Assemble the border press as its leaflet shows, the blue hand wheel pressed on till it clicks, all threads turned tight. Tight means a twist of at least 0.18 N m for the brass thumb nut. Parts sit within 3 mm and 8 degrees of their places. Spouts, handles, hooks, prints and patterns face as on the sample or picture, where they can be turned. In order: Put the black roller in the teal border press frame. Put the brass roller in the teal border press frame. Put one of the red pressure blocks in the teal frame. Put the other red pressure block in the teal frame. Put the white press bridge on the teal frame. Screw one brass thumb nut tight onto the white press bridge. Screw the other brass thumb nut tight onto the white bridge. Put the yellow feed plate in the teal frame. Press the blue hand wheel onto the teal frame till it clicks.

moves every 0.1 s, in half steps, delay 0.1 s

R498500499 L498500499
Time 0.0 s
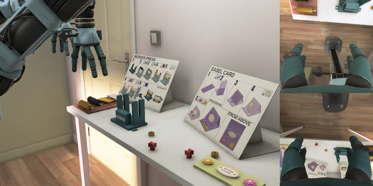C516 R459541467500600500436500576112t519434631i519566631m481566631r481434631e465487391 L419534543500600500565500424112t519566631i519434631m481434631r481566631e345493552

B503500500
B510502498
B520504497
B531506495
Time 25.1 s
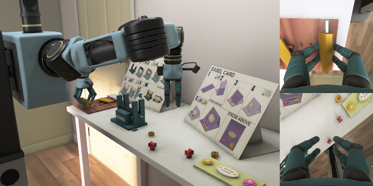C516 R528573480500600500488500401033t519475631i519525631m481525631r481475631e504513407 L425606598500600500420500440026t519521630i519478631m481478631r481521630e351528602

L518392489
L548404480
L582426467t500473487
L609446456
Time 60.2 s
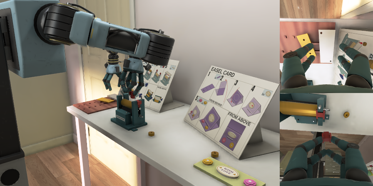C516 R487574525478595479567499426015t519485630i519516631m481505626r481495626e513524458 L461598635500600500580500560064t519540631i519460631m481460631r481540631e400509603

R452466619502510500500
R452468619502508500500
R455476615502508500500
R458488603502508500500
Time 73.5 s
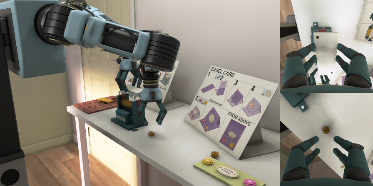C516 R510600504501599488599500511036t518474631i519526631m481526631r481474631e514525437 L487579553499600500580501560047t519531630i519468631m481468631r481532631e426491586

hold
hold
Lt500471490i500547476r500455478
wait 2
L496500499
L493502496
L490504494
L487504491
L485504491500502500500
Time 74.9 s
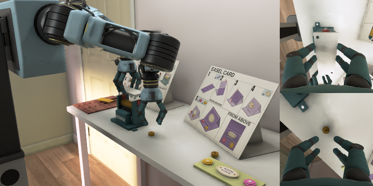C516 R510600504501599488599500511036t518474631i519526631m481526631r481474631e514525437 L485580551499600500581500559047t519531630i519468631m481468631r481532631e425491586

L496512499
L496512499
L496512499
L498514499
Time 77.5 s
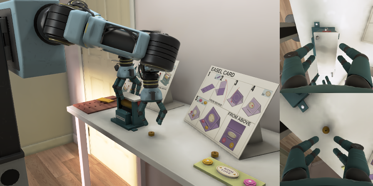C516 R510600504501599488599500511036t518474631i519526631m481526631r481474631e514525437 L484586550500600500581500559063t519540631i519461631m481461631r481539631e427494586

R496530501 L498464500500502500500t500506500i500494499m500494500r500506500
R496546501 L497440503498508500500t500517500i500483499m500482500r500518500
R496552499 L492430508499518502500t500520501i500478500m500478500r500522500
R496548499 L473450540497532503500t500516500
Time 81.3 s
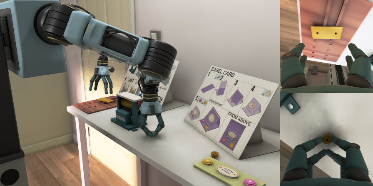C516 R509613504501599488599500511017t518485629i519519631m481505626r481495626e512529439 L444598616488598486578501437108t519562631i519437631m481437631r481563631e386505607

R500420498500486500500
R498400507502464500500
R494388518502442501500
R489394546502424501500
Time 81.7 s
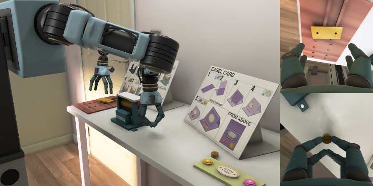C516 R509602504503599489598500519017t518485629i519519631m481505626r481495626e513525437 L444598615488598486578501437108t519562631i519437631m481437631r481563631e386505607

R484406576500416502500t500527486i500454466
R480418600500412500500
R478426611500414500500
R477432605500420498500
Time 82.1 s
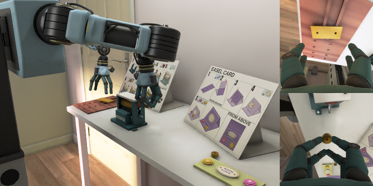C516 R508585515506599492580500560017t518485630i519518631m481505626r481495626e515519444 L444598615488598486578501437108t519562631i519437631m481437631r481563631e386505607

R480442592500430498500
R483462570500446498500
R488484550500464498500
R493504531500480498500
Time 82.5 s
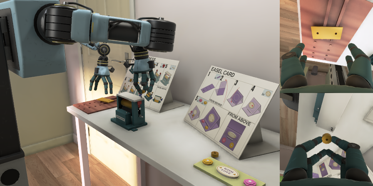C516 R504575532511599494545500589017t518485630i519518631m481505626r481495626e514515461 L444598616488598486578501437108t519562631i519437631m481437631r481563631e386505607

R497518513 L500498498500502500500
R499516502
R500510498
L499498496
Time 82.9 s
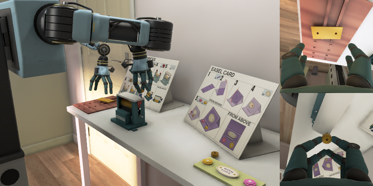C516 R504577535512599494540501592017t518485630i519518631m481505626r481495626e513515463 L444598616488598486577500436108t519562631i519437631m481437631r481563631e386505607

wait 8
R499498496
hold
hold
R501500496502500501500i500455465
R501504496504500501500
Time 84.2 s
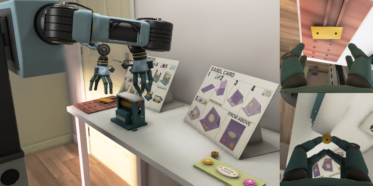C516 R504577535512599495540500592017t518485630i519518631m481505626r481495626e513516463 L444598616488598486577500436108t519562631i519437631m481437631r481563631e386505607

R501508496
R501512496
R499512496502500500500
R499512496
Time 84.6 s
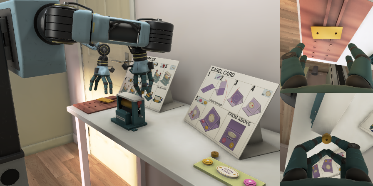C516 R504579535511599496540499592017t518484630i519518631m481505626r481495626e513516462 L444598616488598486577500436108t519562631i519437631m481437631r481563631e386505607

R499512496
R499512496
R499510496
hold
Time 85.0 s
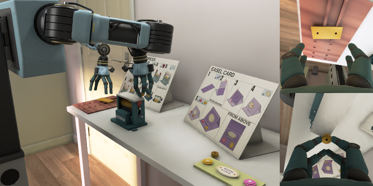C516 R504581535511599497540498592017t518484630i519518631m481505626r481495626e513517462 L444598616488598486577500436108t519562631i519437631m481437631r481563631e386505607

hold
hold
R496498493500532500500t500526488i500457469m500474481r500526481
R491498488500566500500t500520492i500463477m500481488r500519488
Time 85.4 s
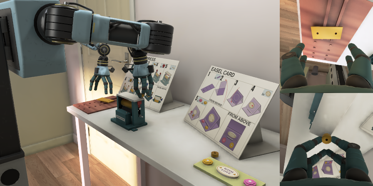C516 R504582535511599497540498592017t518484630i519518631m481505626r481495626e513517462 L444598616488598486577500436108t519562631i519437631m481437631r481563631e386505607

R486500485500606500500t500515496i500470484m500488494r500512494
R482500484500630500500t500512497i500475488m500492497r500508497
R478500487500644500500t500510497i500480491m500496498r500504498
R475500492500650500500t500508497i500485494m500500499r500501500
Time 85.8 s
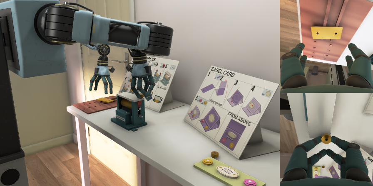C516 R503582534509599492579498562018t518483631i519518631m481506627r481494627e513519463 L444598616488598486577500436108t519562631i519437631m481437631r481563631e386505607

R474500496500652500500t500506498i500488496m500503501r500497501
R476500502500652500500t500505499i500491497m500504502r500495502
R479500505500652500500t500503499i500492498m500505502r500494502
R482500511500652500500i500493498m500505502r500495502
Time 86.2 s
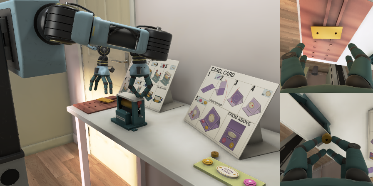C516 R498582533498599489595498469020t518483631i519519631m481509628r481491628e511523463 L444598616488598486577500436108t519562631i519437631m481437631r481563631e386505607

R485500514498650500500t501503499i500494498m500505501r500495501
R488500517498650500500m500502501r500498501
R492500518500650500500t500505498i500491497m500499499r500501499
R499500519500652498500t500507498i500488496m500495498r500505498
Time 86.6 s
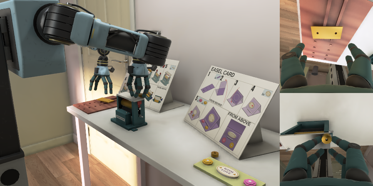C516 R495582536490599494538498408021t519483631i519520631m481513630r481486630e510527463 L444598616488598486577500436108t519562631i519437631m481437631r481563631e386505607

R502500518500652500500t500507498i500486496m500494498r500506498
R509500518500652500500t500508497i500485495m500493498r500507498
R512500516500652500500m500496498
R517500512500652500500t500507498i500487496m500499500r500501500
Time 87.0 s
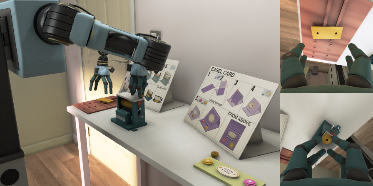C516 R496582539489599503463498407020t518483631i519519631m481508628r481492628e510529461 L444598616488598486577500436108t519562631i519437631m481437631r481563631e386505607

R518500508500652500500t500505499i500489497m500502501r500498501
R521500503500650500500i500490497m500503501r500497501
R522500499500650500500t501504499i500491497m500504501r500496501e491524496
R523500494500652500500t501503499i500493498m500505501r500495501
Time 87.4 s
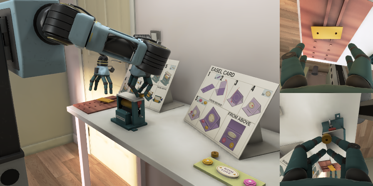C516 R499582542495599510405498468020t518483631i519519631m481508628r481492628e509532460 L444598616488598486577500436108t519562631i519437631m481437631r481563631e386505607

R522500488500652500500i500494498m500504501r500495501
R519500485500650500500i500492498m500502501r500498501
R514500482500636500500t500505498i500488496m500497499r500503499
R510500483500616500500t500507498i500484495m500493498r500507498
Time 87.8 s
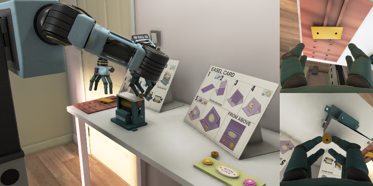C516 R503582541505599510421498561021t519483631i519520631m481513629r481487629e507537459 L444598616488598486577500436108t519562631i519437631m481437631r481563631e386505607

R505500486500578500500t500507498
Ri500485495m500496499
Rt500506498i500487496m500501500r500500499
Rt500504499i500490497m500503501r500497501
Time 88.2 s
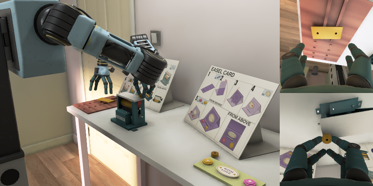C516 R504582539509599507453498588020t519483631i519519631m481507628r481492628e506539459 L444598616488598486577500436108t519562631i519437631m481437631r481563631e386505607

Rt500503500i500492498m500505502r500495502
Rr500495502
R499500496500494498500t500502499i500496499m500501500r500499500
R498500499497484497500t500500499i500499500m500497499r500503499
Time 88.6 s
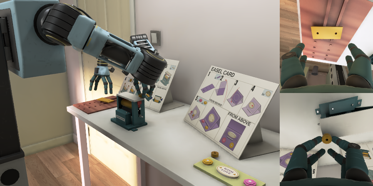C516 R504582539509599507454498589021t519483632i519520631m481511629r481488629e506538459 L444598616488598486577500436108t519562631i519437631m481437631r481563631e386505607

R494500501497456497500t500498500i500502500m500499499r500501499
R491500506498416499500t500496500i500504500m500502500r500498500
R486500510500382500500t500493500i500506500m500509501r500492501
R484498508502364500500t500495500m500511502r500490502
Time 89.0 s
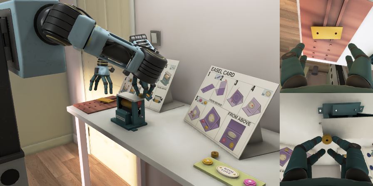C516 R503582540509599507436500577025t519481631i519522632m481510629r481489628e507537460 L444598616488598486577500436108t519562631i519437631m481437631r481563631e386505607

R481498505502358500500i500500499m500510502r500491502
R480498501502354500500r500493501
R479500497500354500500m500504501r500496501
R480500495500354502500i500499500r500497501
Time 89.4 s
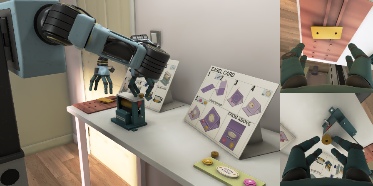C516 R500582541501599512400500508032t519476631i519525631m481521631r481479630e509534459 L444598616488598486577500436108t519562631i519437631m481437631r481563631e386505607

R479500491500354502500
R482498486500354502500
R485498481502354501500m500501500
R489498480502354501500
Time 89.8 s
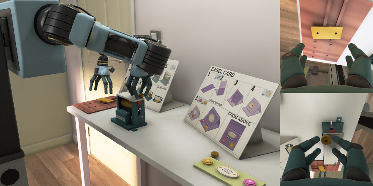C516 R496582540491599507436500423031t519476631i519524631m481523631r481477631e510530460 L444598616488598486577500436108t519562631i519437631m481437631r481563631e386505607

R494500477500354500500
R499498478500354500500
R502498477500354500500
R507498478500354502500
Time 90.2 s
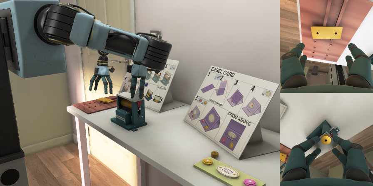C516 R495582537488599498514500401031t519476631i519524631m481524631r481477631e511527462 L444598616488598486577500436108t519562631i519437631m481437631r481563631e386505607

R509500479500356500500
R512498483500356500500
R515498486500354500500
R518498489500354502500
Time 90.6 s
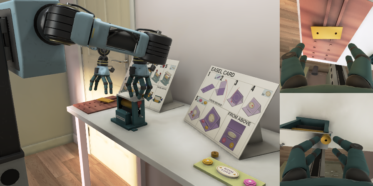C516 R497582534494599490583499444031t519476631i519524631m481524631r481477631e512523463 L444598616488598486577500436108t519562631i519437631m481437631r481563631e386505607

R519500495500354502500
R520500499500354500500
R519500503500354500500
R518498506500354500500
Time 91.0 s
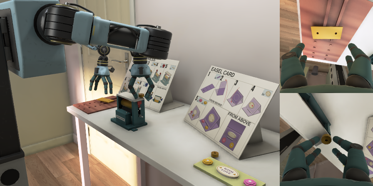C516 R500582533502599488599500515031t519476631i519524631m481524631r481477631e512521464 L444598616488598486577500436108t519562631i519437631m481437631r481563631e386505607

R517498508500354500500t500505500i500495500m500495500r500505500
R513498511500354500500
R508498515500362500500t500505500i500495500m500495500r500505500
R506498515500376500500t500501500i500499500m500499500r500502500
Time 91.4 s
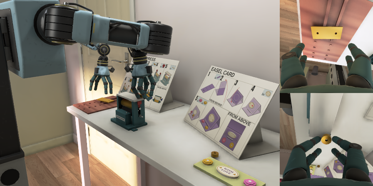C516 R504582535511599494546500589024t519480631i519520631m481520631r481480631e513517463 L444598616488598486577500436108t519562631i519437631m481437631r481563631e386505607

R503498512500406500500t500507497i500489496m500490496r500511496
R501500506500444500500t500515494i500478491m500478491r500522491
Rt500520491i500471485m500472486r500528485
R500498498t500518492i500473487m500481490r500519490
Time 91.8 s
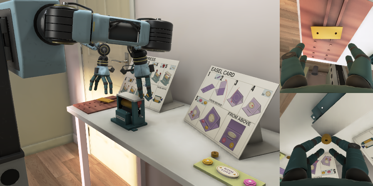C516 R504582538513599500496500600019t519483630i519518630m481507627r481494627e513516463 L444598616488598486577500436108t519562631i519437631m481437631r481563631e386505607

Rt500518493i500474488m500487493r500513493
Rt500516494i500476490m500489495r500511495
R499498496500506502500t500515495i500478491m500491496r500509496
R498498492500532502500t500514495i500479491m500492496r500508496
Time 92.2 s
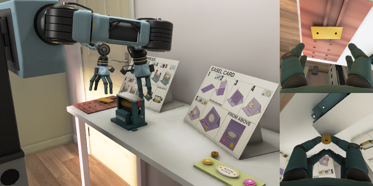C516 R504582538513599500495500600019t519483630i519518631m481506627r481495627e513516463 L444598616488598486577500436108t519562631i519437631m481437631r481563631e386505607

R497498488500566500500t500513496i500480492m500493497r500507497
R496498483500604500500t500512496i500482493m500495498r500505498
R491498480500630500500t500511496i500484494m500496498r500504498
R489498480500644500500t500510497i500486495m500497499r500503499
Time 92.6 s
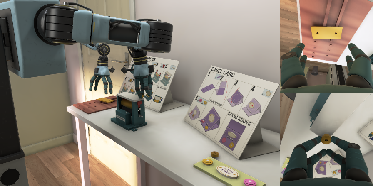C516 R504582536511599496535500594019t519483631i519518631m481507627r481494627e513516463 L444598616488598486577500436108t519562631i519437631m481437631r481563631e386505607

R485498481500650500500t500509497i500487495m500499499r500501499
R482498486500652498500t500508498i500488496m500499500
R479498489500652498500i500489496m500500501r500499500
R478498493500652500500
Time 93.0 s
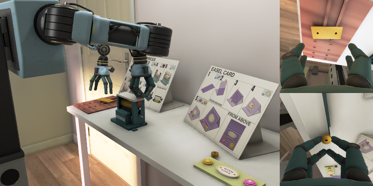C516 R501582533504599489594500535020t519482631i519518631m481507627r481493627e512519464 L444598616488598486577500436108t519562631i519437631m481437631r481563631e386505607

R477498500500652500500t500507498i500490497m500501500
R478500503500652500500i500491497r500499501
R481500507500652500500t500506498i500492497m500502500r500498501e494526493
R484498510500652500500t500505498i500492498m500503501r500497501e494528491
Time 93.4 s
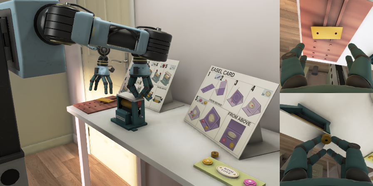C516 R497582534494599489587500451020t518482631i519518631m481508628r481492628e512523463 L444598616488598486577500436108t519562631i519437631m481437631r481563631e386505607

R487498514500652500500
R492498517500652500500t500506498m500501500r500499500
R496500517500652500500t500508497i500489496m500497499r500503499
R501500518500652500500t500510497i500487495m500495498r500505498
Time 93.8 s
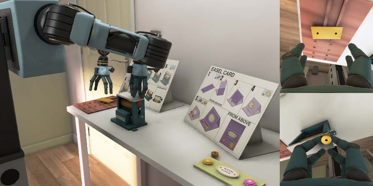C516 R495582537488599498518500402020t518482631i519518631m481510628r481490628e511527461 L444598616488598486577500436108t519562631i519437631m481437631r481563631e386505607

R504498517500652500500i500486495m500495498r500505498
R510498516500652500500
R514498513500652500500t500509498i500488496m500499500r500501500
R517498508500652500500t500508497i500489496m500500501
